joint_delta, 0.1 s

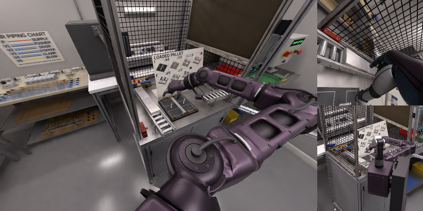R joints 84 133 -86 117 121 -42 -57, 256 -495 160, 30 -19 -93, 89 40 20, 44, tips 13 0 105, 13 78 106, 5 37 62, -9 34 55, -18 33 50. Torso joints 684. Base. Head -60 43. Camera 90 -76 511, 36 -63 -68, -87 -50 0

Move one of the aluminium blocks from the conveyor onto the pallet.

R521459495474518447428487t500512501i500488501m500500498r500500498l500500499 B500500500
